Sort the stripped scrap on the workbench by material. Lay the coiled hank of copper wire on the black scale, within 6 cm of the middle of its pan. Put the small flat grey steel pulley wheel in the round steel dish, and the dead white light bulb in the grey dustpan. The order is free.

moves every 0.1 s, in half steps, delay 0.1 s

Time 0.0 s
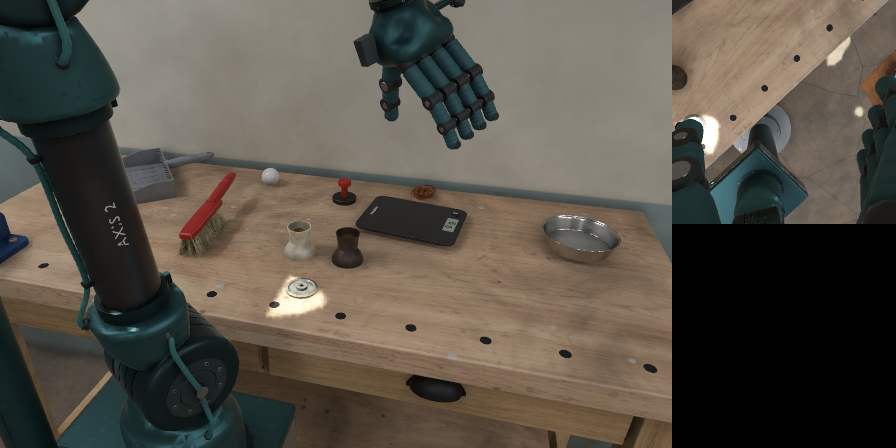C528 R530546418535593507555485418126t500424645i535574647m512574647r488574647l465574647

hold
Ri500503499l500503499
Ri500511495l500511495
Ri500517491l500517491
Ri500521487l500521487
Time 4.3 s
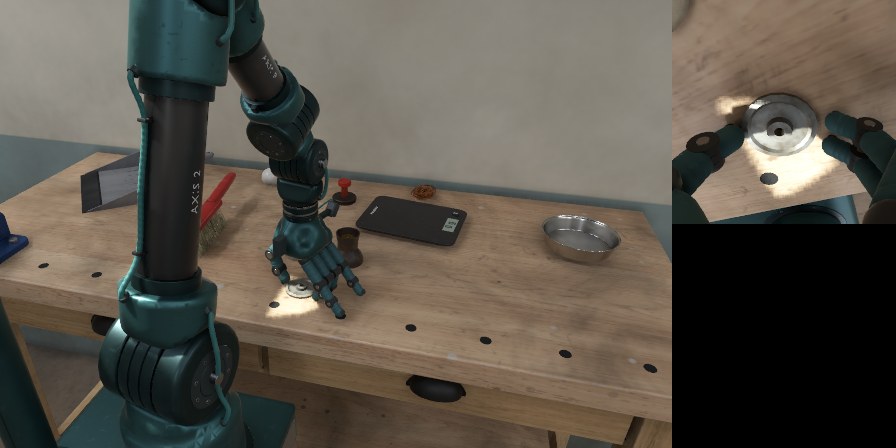C528 R486634446500600500584501445060t500460635i535601631m512538637r488538637l465601631

Rt500500502
Rt500500503
Rm500500503r500500503
Rt500501503i500502498m500499501r500499501l500502498
Rt500505496m500495495r500495495
Rt500507494m500494494r500494494
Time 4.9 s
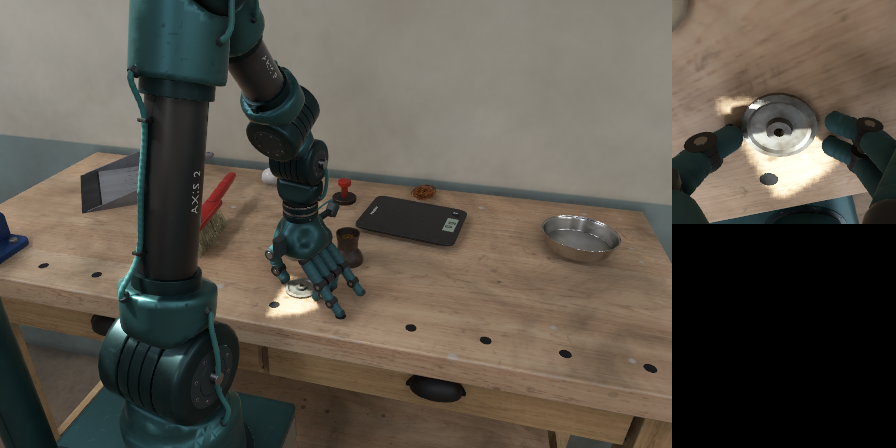C528 R486634446500600501584501445060t500459635i535601631m512538637r488538637l465601631

Ri500502498m500494494r500494494l500502498
Rt500506497m500495497r500495497
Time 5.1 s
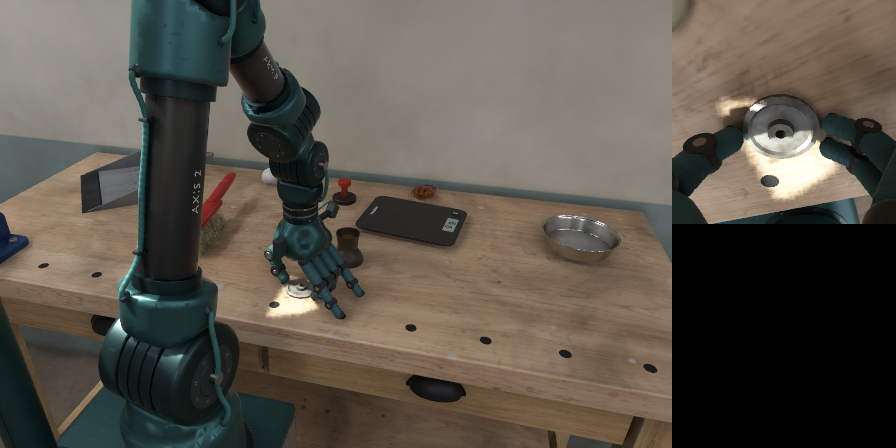C528 R486635446499600501584501445057t500460633i535601631m512535635r488535635l465601631

Rt500504500m500499500r500499500
R500512498t500501506i500501499m500499501l500501499
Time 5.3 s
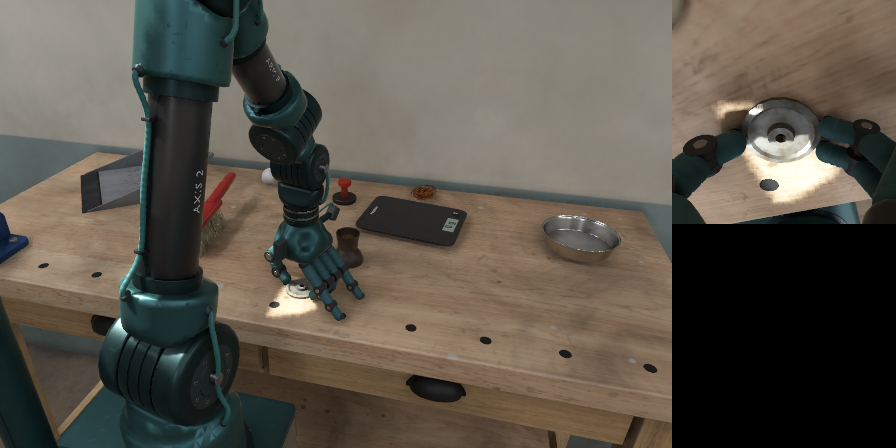C528 R486636446499600501584501445050t500463628i535601631m512532630r488531630l465601631

Rt500502506i500498502m500498501r500499501l500498502
Ri500495504l500495504
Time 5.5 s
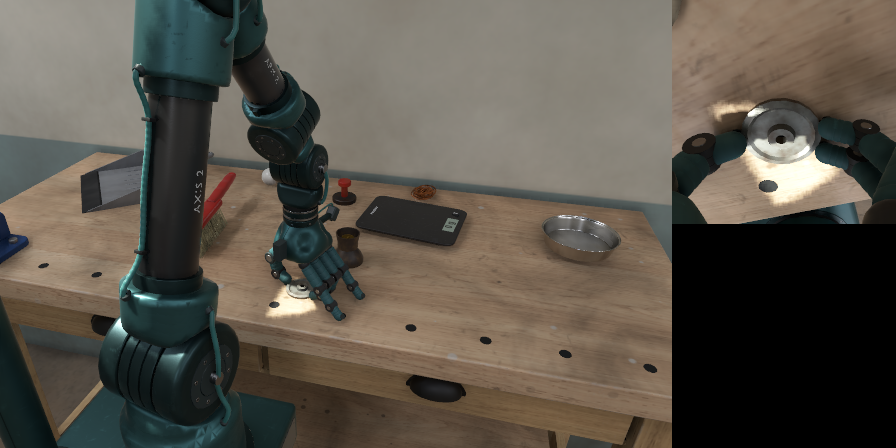C528 R486636446500600500584500445050t500463628i535600631m512532630r488531630l465600631

Rt500505502i500494505m500495499r500496499l500494505
Ri500493505l500493505
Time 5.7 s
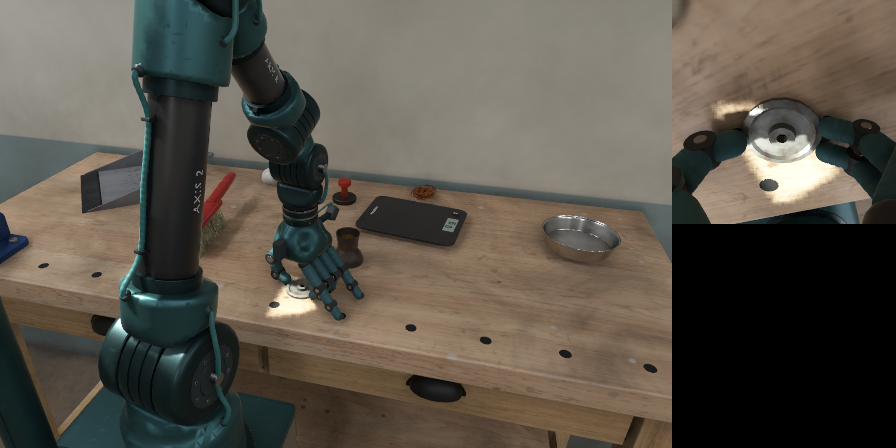C528 R486636446500600501584501445050t500463629i535599632m512532631r488532631l465599632

hold
hold
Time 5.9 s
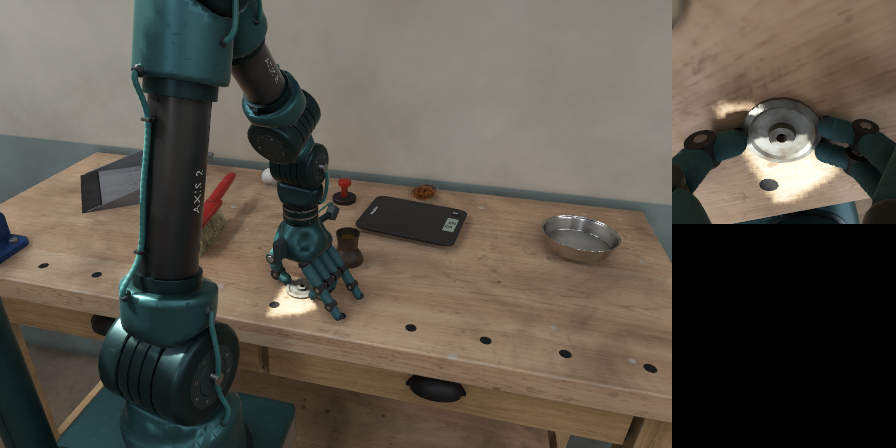C528 R486636446499600501584501445050t500463630i535599633m512532631r488531631l465599633

R500504498
R500496498i500494505m500496499l500494505
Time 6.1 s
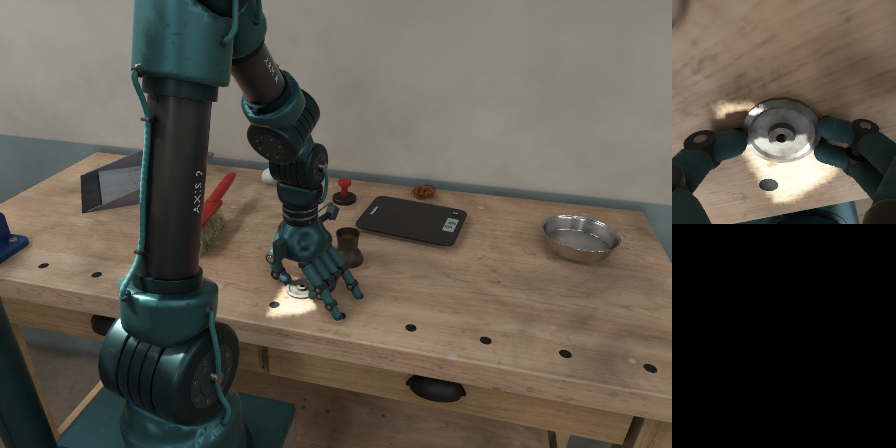C528 R486636446500600500584500445050t500463630i535598633m512532631r488531630l465598633

R500488498
R500482500i500493505l500493505
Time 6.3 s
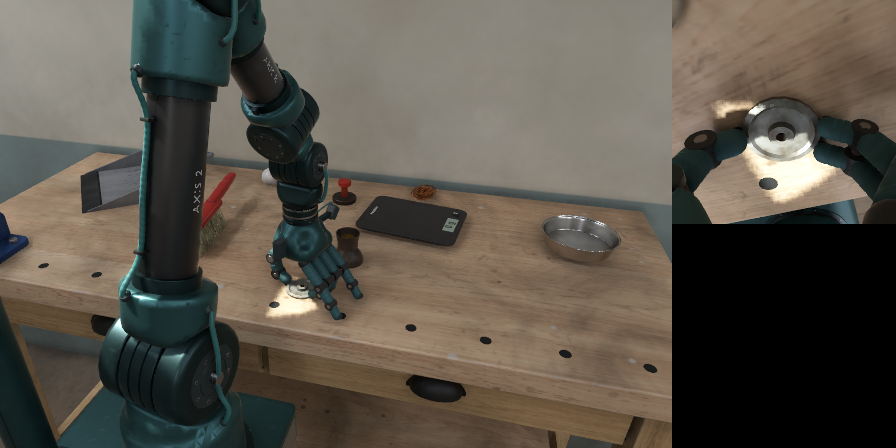C528 R486636446500600500584500445049t500463631i535596635m512531631r488530630l465596635

R500474500t500504499i500497502l500497502
R502466500
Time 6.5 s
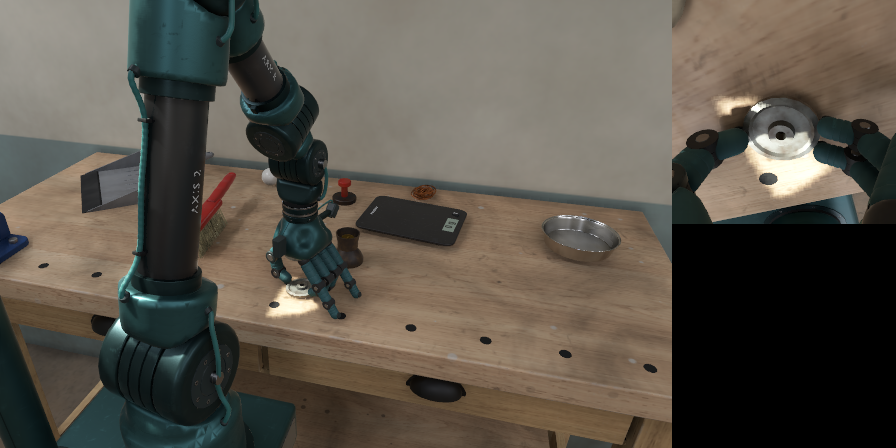C528 R486635446500600500584500445048t500464632i535593637m512531631r488530630l465593637

R508454502502502500500i500499501l500499501
R522442505502504498500
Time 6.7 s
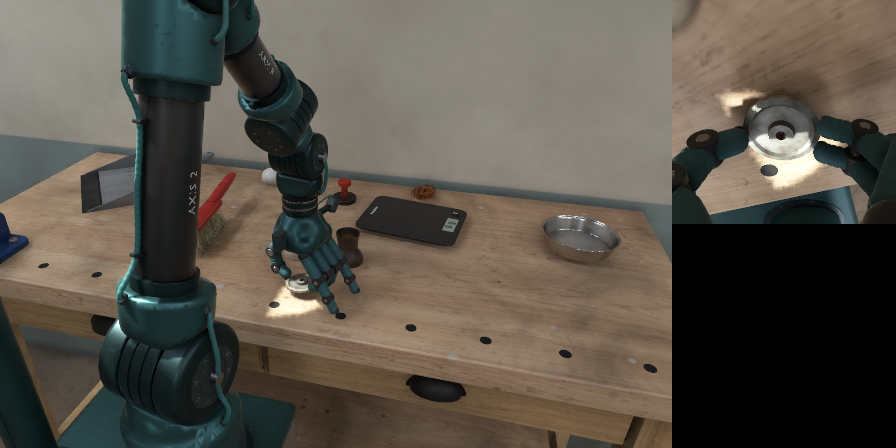C528 R486631446500600500584500445048t500464632i535590639m512531631r488530630l465590639

R547434512504510496500
R573438518506516496500i500501499l500501499
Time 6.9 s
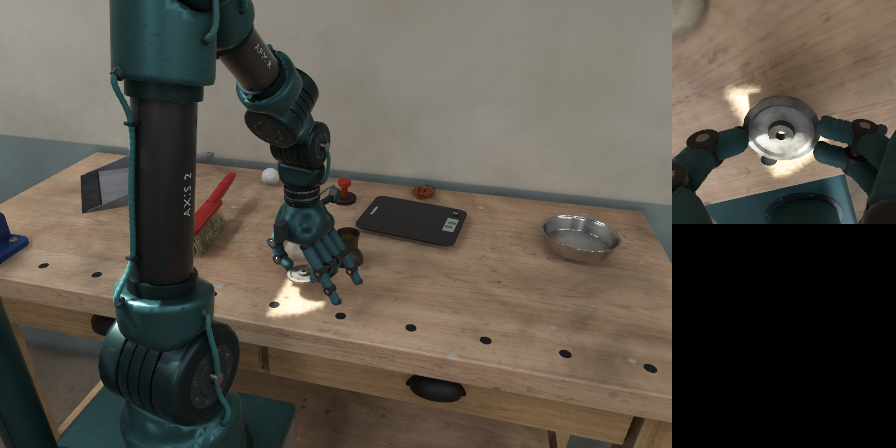C528 R488626446500600501583500444048t500464632i535590639m512531631r488530630l465590639

R595448523506520496500
R605460525506522494500
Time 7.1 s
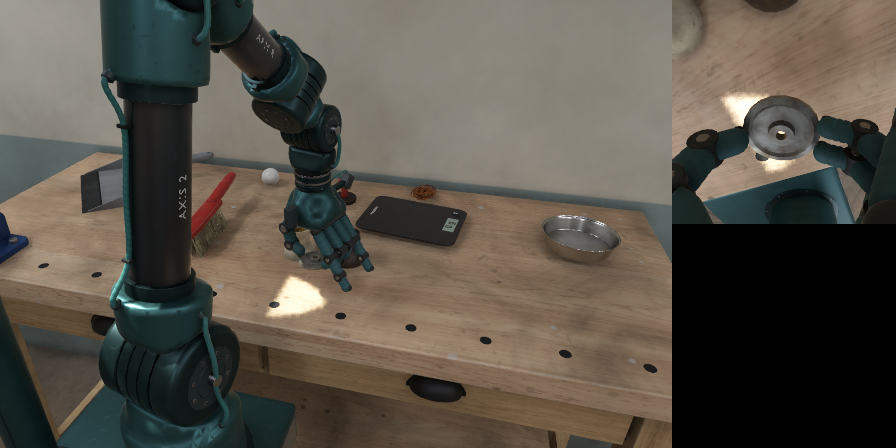C528 R494619448502600503580500440048t500464632i535589640m512531631r488530630l465589640

R613472528508520492500
R613480528509518490500
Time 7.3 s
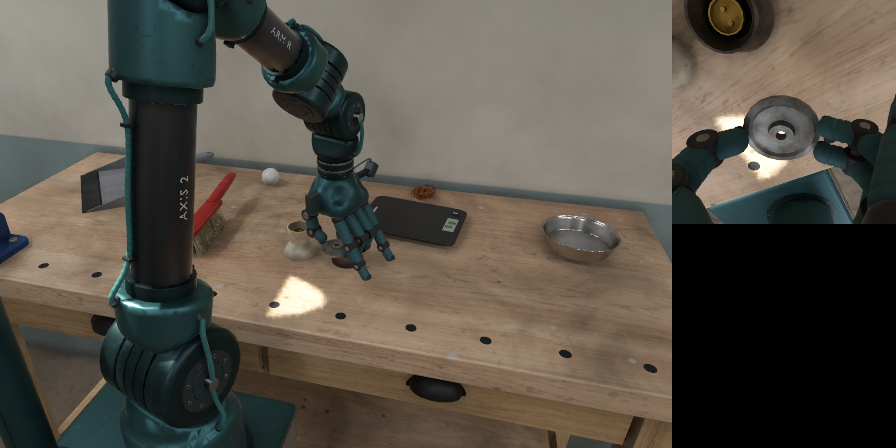C528 R505615450503600505575501434048t500464632i535588641m512531631r488530630l465588641

R617486530509516490500
R615490530507516490500
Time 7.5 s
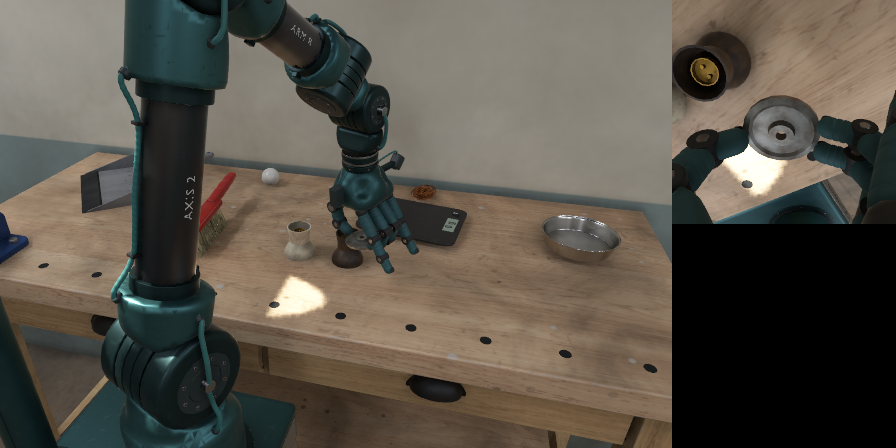C528 R516613453506600508571501430048t500464632i535587641m512531631r488530630l465587641

R615494530507514490500
R615496530507512488500
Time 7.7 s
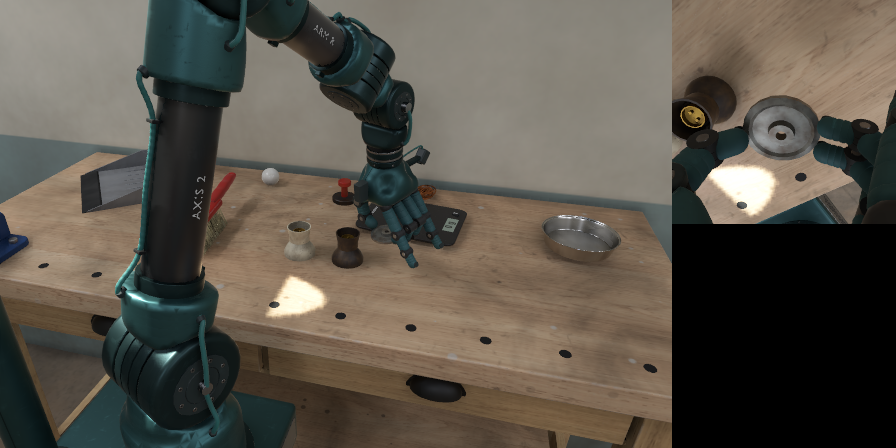C528 R527612456510599509567500426048t500464632i535587641m512531631r488530630l465587641

R615498530507510488500
R615498528507510488500
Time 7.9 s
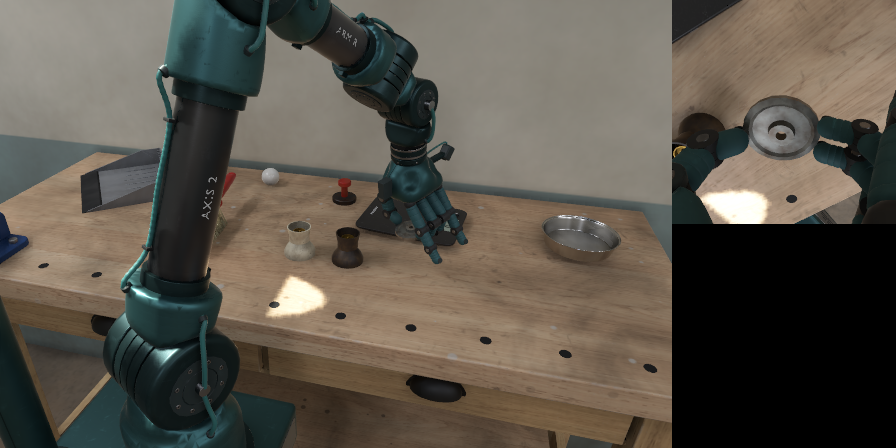C528 R539611459513599511564500423048t500464632i535587641m512531631r488530630l465587641

R617500528507510488500
R615500530505508488500
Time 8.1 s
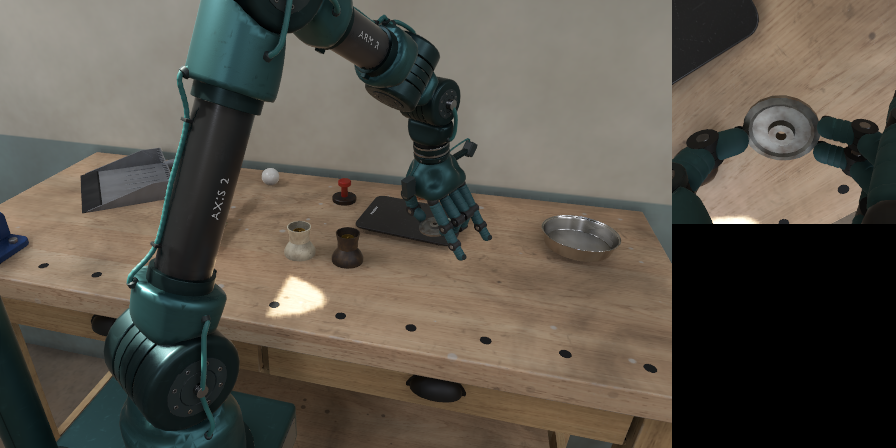C528 R550611462517598512561499421048t500464632i535587641m512531631r488530630l465587641

R617502530505508490500
R615500530503506490500
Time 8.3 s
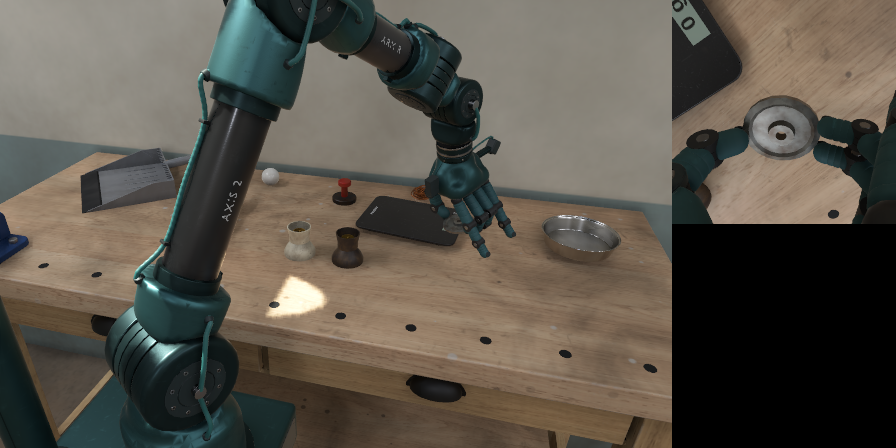C528 R562611464521597513559498419048t500464632i535587641m512531631r488530630l465587641

R615502528503506490500
R613502532503506490500
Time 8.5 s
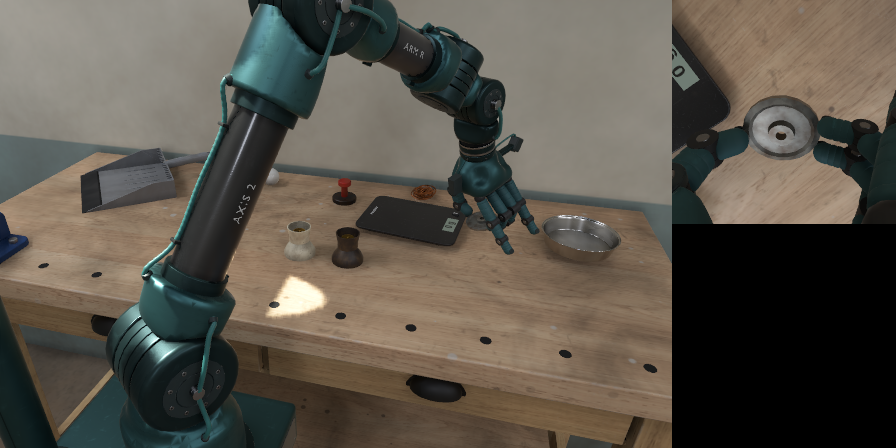C528 R570611467523596514557498418048t500464632i535587641m512531631r488530630l465587641

R615502530502506492500
R615502530500504494500
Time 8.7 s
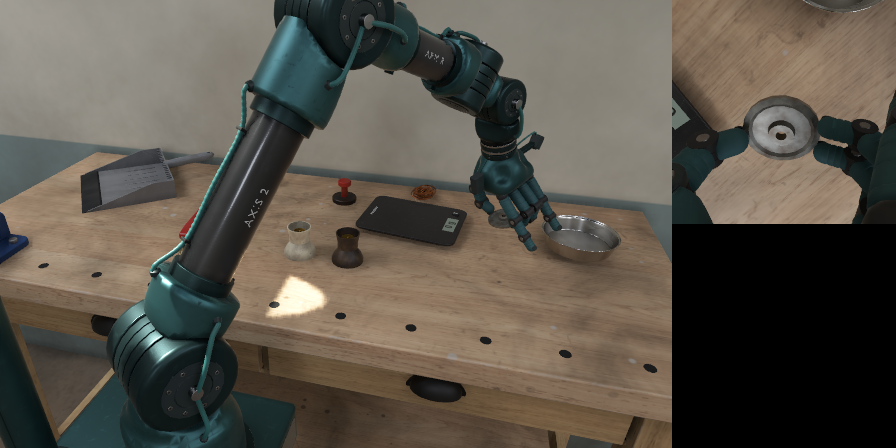C528 R581611469526596514556497417048t500464632i535587641m512531631r488530630l465587641

R615504530500504494500
R615506530500504494500r500499500
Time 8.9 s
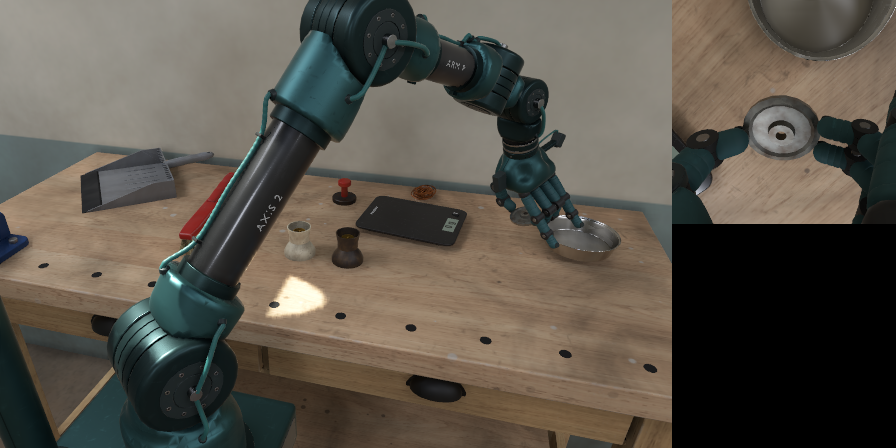C528 R596612473528595513554496416048t500464632i535587641m512531631r488530630l465587641

R609506528500504494500
R599508527500504496500
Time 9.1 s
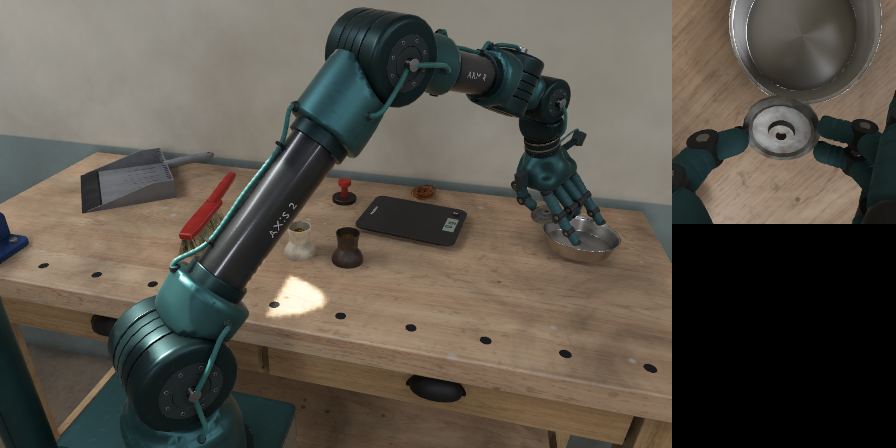C528 R607612476530595513553495415048t500464632i535587641m512531631r488530630l465587641

R585510522500504496500
R573512518
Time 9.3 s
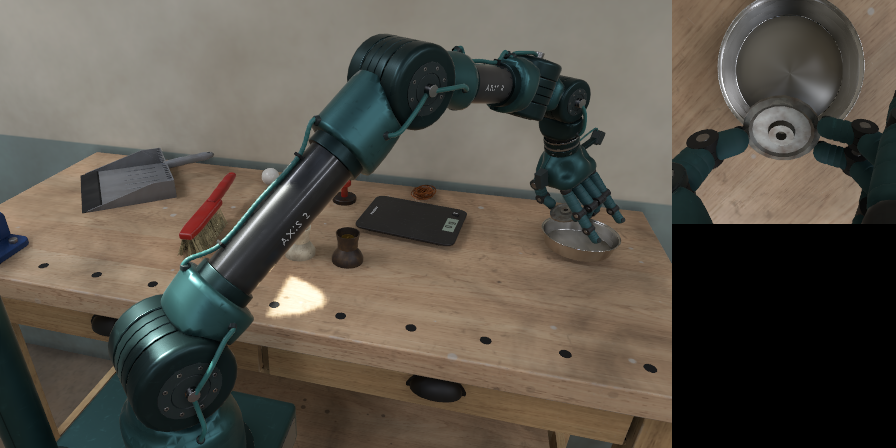C528 R617613478531594512552494414048t500464632i535587641m512531631r488530630l465587641

R559514515500502498500
R545516512
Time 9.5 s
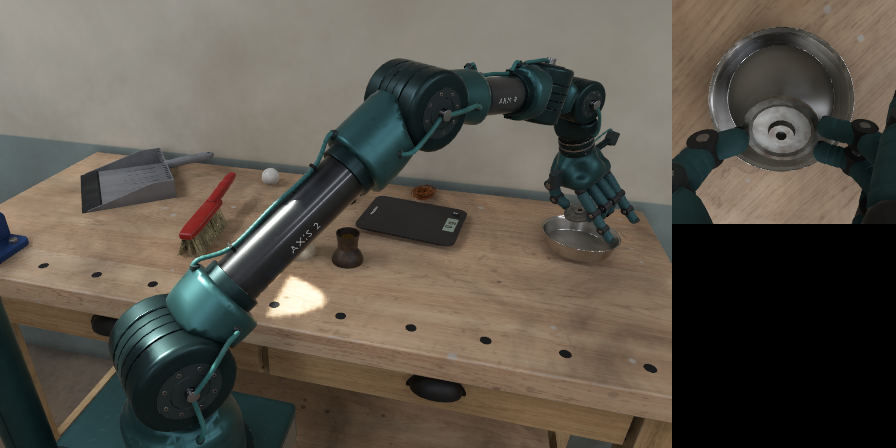C528 R625614480532594512550494414048t500464632i535587641m512531631r488530630l465587641

R526512507
hold
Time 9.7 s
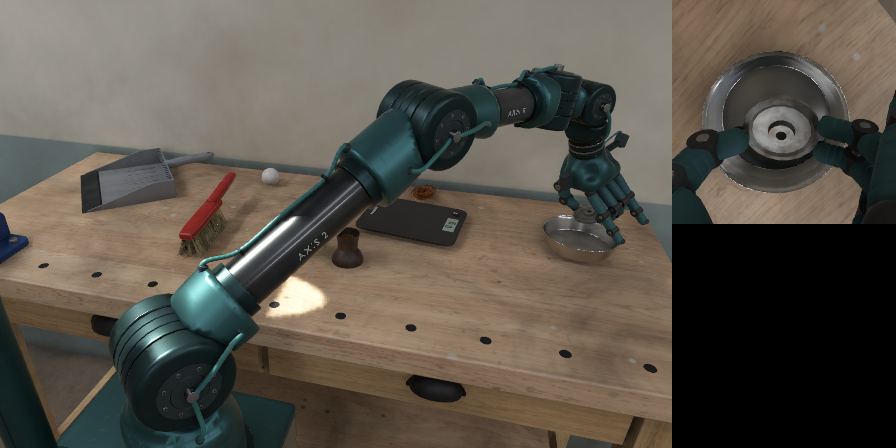C528 R628615481532594512550494414048t500464632i535587641m512531631r488530630l465587641

hold
hold
